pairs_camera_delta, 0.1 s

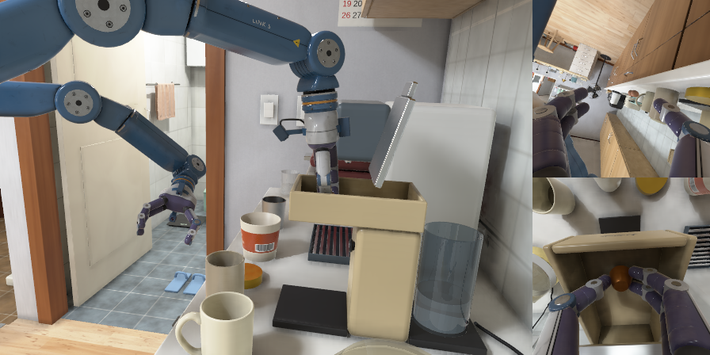R 106 32 678, 11 97 21, 19 -23 95, 23, tips 0 -22 145, 12 18 146, -12 17 146. L -229 126 887, -8 62 -78, 95 27 12, 91, tips 0 55 146, 12 -54 146, -12 -53 146. Camera 418, 3 -97 -24

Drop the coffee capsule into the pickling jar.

R: position x=-1 y=-13 z=-3 grip=-15 thumb thumb_x=+0 thumb_y=+5 thumb_z=-1 index index_x=+0 index_y=-4 index_z=-1 middle middle_x=+0 middle_y=-5 middle_z=-1 | L: position x=+0 y=+0 z=+0 grip=-1 thumb thumb_x=+0 thumb_y=+0 thumb_z=-1 index index_x=+0 index_y=+0 index_z=+0 middle middle_x=+0 middle_y=+0 middle_z=+0
